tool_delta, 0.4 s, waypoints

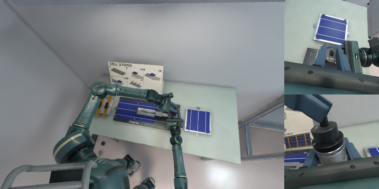R 87 978 351, 4 14 99, 100 1 -4, 56. L 90 896 336, 69 71 -15, -22 0 -98, 24. Base. Camera 1070, -13 88 45, 99 14 0

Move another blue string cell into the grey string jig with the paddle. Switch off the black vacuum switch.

R500500500500500500490 L499502500500500500500 B500500500
